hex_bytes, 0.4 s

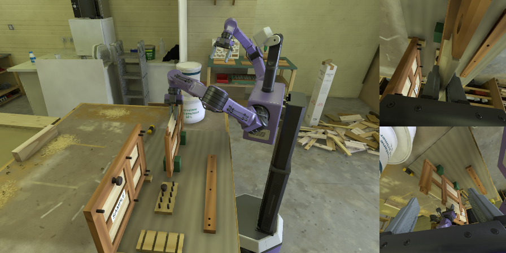R 182 354 1433, -33 87 -36, 82 8 -56, 94. L -89 568 1047, -5 87 -49, 99 0 -10, 17. Base. Camera 866, 0 51 86, 100 0 0

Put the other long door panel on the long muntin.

80080080080080080000083E7FB86C800800800FFF800800800
